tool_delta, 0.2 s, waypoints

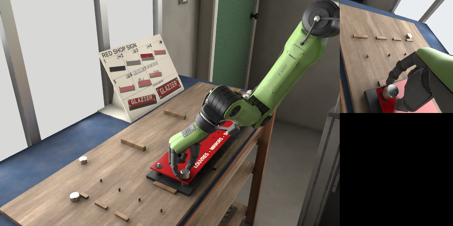R 42 511 655, 0 100 0, -98 0 -18, 6, tips 0 31 124, 30 61 125, 7 44 72, -10 42 64. Base. Camera 579, 0 45 89, 100 -1 0

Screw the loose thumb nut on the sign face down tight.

R500500500500500500494t509512499i494488497m500500499r500500499 B500500500
